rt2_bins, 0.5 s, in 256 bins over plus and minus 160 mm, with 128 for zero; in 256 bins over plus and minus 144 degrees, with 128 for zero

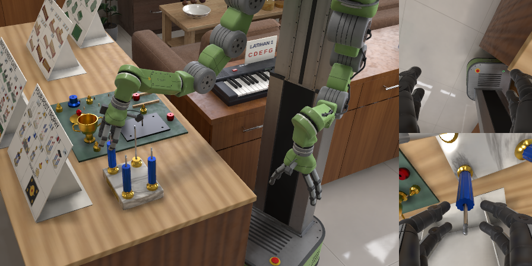R 627 -352 933, 25 -24 -94, 68 73 -1, 44, tips 18 -30 147, 18 30 147, -18 30 147, -18 -30 147. L 384 252 908, 0 0 -100, 0 -100 0, 126, tips 18 74 147, 18 -74 147, -18 -74 147, -18 74 147. Base. Camera 1532 731 1956, -65 -49 -58, -63 78 4

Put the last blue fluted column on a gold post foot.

0 94 93 174 129 129 126 177 128 130 128 128 127 128 128 126 128 128 130 128 128 128 128 128 128 128 0 128 128 128 128 128 128 128 128 128 128 128 128 128 128 128
